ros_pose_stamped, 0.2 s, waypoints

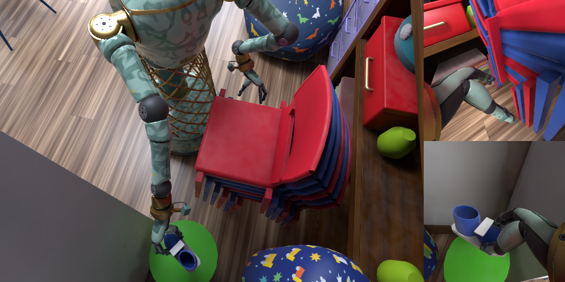R 564 -311 451, 50 21 -84, 31 -95 -5, 41, tips 13 13 105, 18 65 105, 4 69 106. L 223 213 373, 30 -39 -87, -79 -61 0, 81, tips 13 7 104, 18 -86 105, 3 -86 105. Camera 653 -228 1307, -34 20 -92, 52 86 0
right_pose: {position: {x: 0.5636, y: -0.3110, z: 0.4510}, orientation: {x: -0.948, y: -0.145, z: -0.276, w: 0.069}}
right_gripper: {position: 0.0408}
right_thumb: {thumb_x: 0.0134, thumb_y: 0.0134, thumb_z: 0.1047}
right_index: {index_x: 0.0185, index_y: 0.0649, index_z: 0.1055}
right_middle: {middle_x: 0.0040, middle_y: 0.0686, middle_z: 0.1056}
left_pose: {position: {x: 0.2227, y: 0.2131, z: 0.3735}, orientation: {x: 0.869, y: -0.426, z: 0.227, w: 0.112}}
left_gripper: {position: 0.0805}
left_thumb: {thumb_x: 0.0129, thumb_y: 0.0074, thumb_z: 0.1041}
left_index: {index_x: 0.0178, index_y: -0.0856, index_z: 0.1054}
left_middle: {middle_x: 0.0034, middle_y: -0.0859, middle_z: 0.1054}

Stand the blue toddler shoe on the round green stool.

right_pose: {position: {x: 0.5640, y: -0.3107, z: 0.4312}, orientation: {x: -0.947, y: -0.151, z: -0.274, w: 0.071}}
right_gripper: {position: 0.0244}
right_thumb: {thumb_x: 0.0155, thumb_y: 0.0445, thumb_z: 0.0955}
right_index: {index_x: 0.0171, index_y: 0.0437, index_z: 0.1003}
right_middle: {middle_x: 0.0046, middle_y: 0.0546, middle_z: 0.1018}
left_pose: {position: {x: 0.2227, y: 0.2129, z: 0.3532}, orientation: {x: 0.866, y: -0.431, z: 0.226, w: 0.112}}
left_gripper: {position: 0.0802}
left_thumb: {thumb_x: 0.0126, thumb_y: 0.0082, thumb_z: 0.1039}
left_index: {index_x: 0.0177, index_y: -0.0856, index_z: 0.1054}
left_middle: {middle_x: 0.0034, middle_y: -0.0861, middle_z: 0.1053}
